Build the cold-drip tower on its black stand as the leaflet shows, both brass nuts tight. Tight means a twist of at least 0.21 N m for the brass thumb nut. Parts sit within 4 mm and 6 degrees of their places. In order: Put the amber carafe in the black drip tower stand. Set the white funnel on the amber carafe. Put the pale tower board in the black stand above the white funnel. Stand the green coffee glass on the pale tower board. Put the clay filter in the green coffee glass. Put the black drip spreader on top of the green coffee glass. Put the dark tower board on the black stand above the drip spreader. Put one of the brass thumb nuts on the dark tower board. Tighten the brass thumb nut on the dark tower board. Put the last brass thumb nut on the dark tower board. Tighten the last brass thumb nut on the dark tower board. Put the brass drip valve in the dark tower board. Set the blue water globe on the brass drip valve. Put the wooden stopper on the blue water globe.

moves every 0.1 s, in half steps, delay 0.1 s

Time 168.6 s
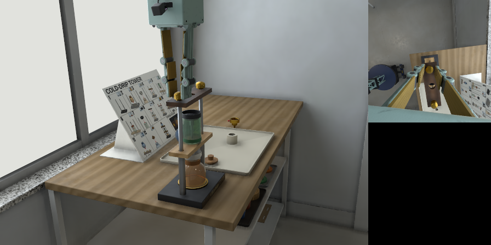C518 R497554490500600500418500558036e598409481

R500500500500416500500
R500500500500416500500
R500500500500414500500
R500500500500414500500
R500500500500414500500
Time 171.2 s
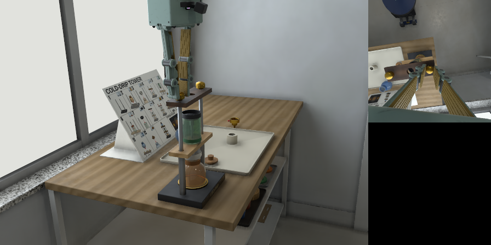C518 R497554490500600500423500436027e598409481

R500500500500586500500
R500500500500584500500
R498500501500584500500
R498500501500586500500
R498500501500586500500
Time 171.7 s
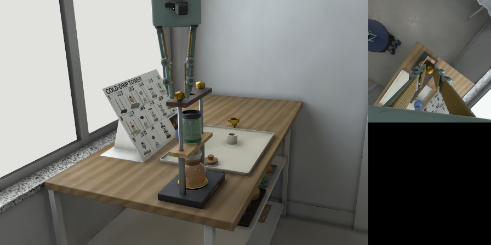C518 R497554490500600500400500501027e598409481

R500500500500584500500
R500500500500584500500
R500500500500586500500
R498500501500586500500
R498500501500586500500
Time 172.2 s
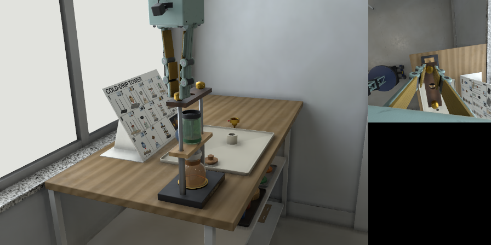C518 R498554490500600500435500576027e598409481

R498500501500586500500
R500500500500584500500
R500500500500586500500
R498500501500586500500
R498500501500586500500
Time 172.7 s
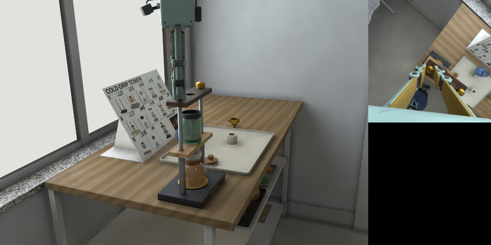C518 R498554490500600500500500600027e598409481

R498500501500584500500
R498500501500586500500
R498500501500586500500
R498500501500584500500
R498500501500586500500
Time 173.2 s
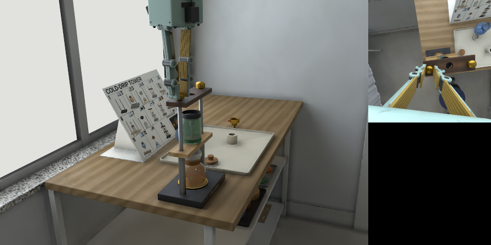C518 R498555490500600500576500565027e598409481

R498500501500586500500
R498500501500586500500
R498500501500584500500
R498500501500584500500
R498500501500586500500
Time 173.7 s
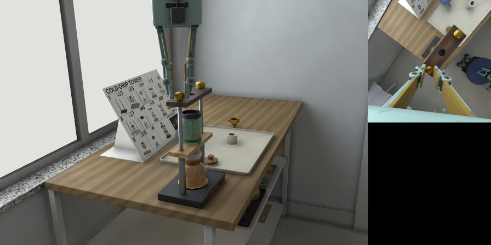C518 R498555490500600500600500493027e598409481

R498500501500586500500
R498500501500586500500
R498500501500584500500
R498500501500584500500
R498500501500566500500
